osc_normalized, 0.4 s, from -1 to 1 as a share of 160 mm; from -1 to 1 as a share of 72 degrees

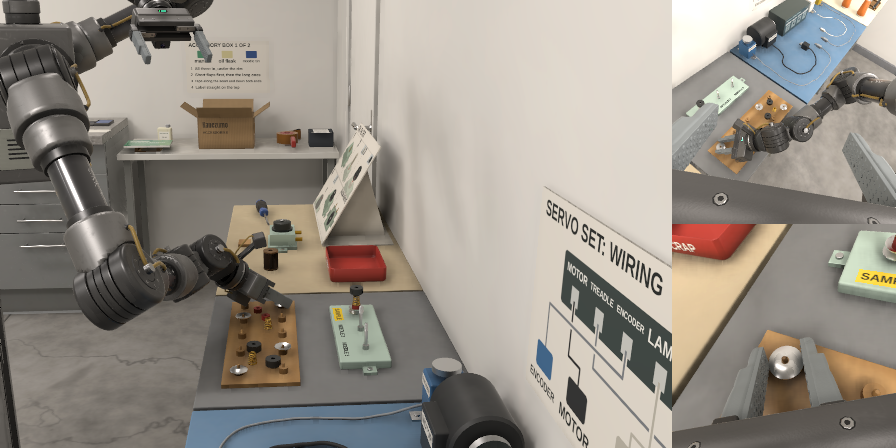R 488 -208 826, 77 24 -59, 29 -96 0, 29. L 320 -107 1310, 16 -80 -58, -98 -20 0, 110. Camera 112 -1526 1389, 34 90 -28, 94 -35 1

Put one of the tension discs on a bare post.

[0.022, -0.040, 0.208, 0.001, 0.000, -0.014, 0.55, 0.000, 0.000, 0.000, 0.000, 0.000, 0.000, -1.00]
